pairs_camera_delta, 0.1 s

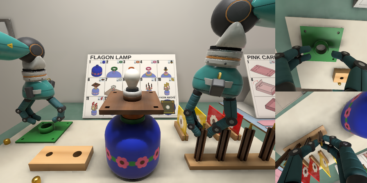R 154 88 308, -8 95 30, -89 -20 40, 4, tips 0 -13 145, 12 11 147, -12 6 146. L -313 104 451, 0 96 29, 100 0 0, 48, tips 0 34 130, 12 -32 131, -12 -32 131. Base. Head 0 17. Camera 282, 0 -96 -30

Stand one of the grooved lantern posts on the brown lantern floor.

R: position x=+0 y=-2 z=-1 grip=-4 thumb thumb_x=+0 thumb_y=+10 thumb_z=-4 index index_x=+0 index_y=-10 index_z=-4 middle middle_x=+0 middle_y=-6 middle_z=-3 | L: position x=+0 y=+0 z=+0 grip=+1 thumb thumb_x=+0 thumb_y=+0 thumb_z=+0 index index_x=+0 index_y=+0 index_z=+0 middle middle_x=+0 middle_y=+0 middle_z=+0 | base forward=+0 left=+0 turn_left=+0.0
